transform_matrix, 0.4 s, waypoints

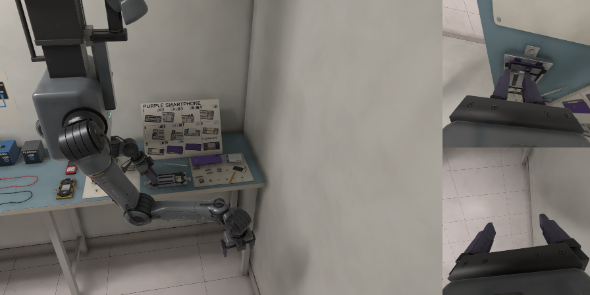R 515 -317 56, 11 24 -97, 99 5 13, 94. L 230 177 40, 46 -3 -89, 2 100 -2, 29. Base. Camera 239 -1137 1106, 19 80 -56, 98 -21 3
right matrix: -0.081 0.991 0.110 0.515 0.970 0.053 0.236 -0.317 0.227 0.125 -0.966 0.056; gripper: 0.094
left matrix: -0.890 0.019 0.456 0.230 0.008 1.000 -0.026 0.177 -0.456 -0.020 -0.890 0.040; gripper: 0.029
base: 0.000 0.000 0.000

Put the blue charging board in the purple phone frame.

right matrix: -0.082 0.991 0.109 0.515 0.970 0.054 0.237 -0.317 0.229 0.125 -0.965 0.056
left matrix: -0.874 0.020 0.486 0.229 -0.024 0.996 -0.084 0.180 -0.486 -0.085 -0.870 0.034; gripper: 0.026
